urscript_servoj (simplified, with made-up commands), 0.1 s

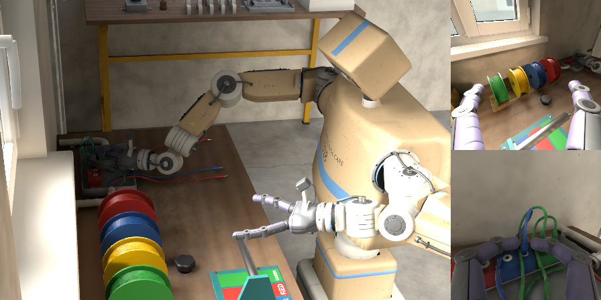R joints 94 14 -137 63 -23 -65 -112, 714 -337 56, 91 -40 -5, -40 -91 0, 14, tips 0 -17 130, 0 14 130. L joints 82 105 -61 145 -23 -6 -163, 408 310 249, 85 -48 -22, -49 -87 -1, 126, tips 0 75 146, 0 -74 147. Torso joints 399. Base. Camera 743 1488 1090, -20 -85 -49, -98 21 4
right: servoj([1.6441, 0.2467, -2.3965, 1.0919, -0.3990, -1.1308, -1.9605])
right: rq_move(227)
right: set_thumb([0.000, -0.017, 0.130])
right: set_index([0.000, 0.014, 0.130])
left: servoj([1.4250, 1.8333, -1.0695, 2.5223, -0.3983, -0.1016, -2.8444])
left: rq_move(0)
left: set_thumb([0.000, 0.075, 0.146])
left: set_index([0.000, -0.074, 0.147])
set_torso([0.399])
set_base([0.000, 0.000, 0.0000])

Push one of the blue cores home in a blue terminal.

right: servoj([1.6437, 0.2493, -2.3932, 1.1027, -0.4038, -1.1351, -1.9589])
right: rq_move(202)
right: set_thumb([0.000, -0.022, 0.130])
right: set_index([0.000, 0.021, 0.131])
left: servoj([1.4240, 1.8309, -1.0699, 2.5210, -0.3990, -0.1029, -2.8451])
set_base([0.000, 0.000, 0.0002])
